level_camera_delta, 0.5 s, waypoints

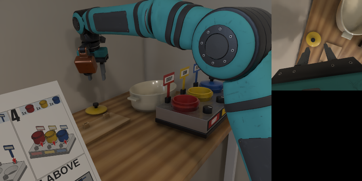R -169 218 854, 3 98 19, 99 0 -14, 48. Camera 380, -1 31 95, 100 4 0

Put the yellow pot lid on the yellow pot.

R478587512502495500500
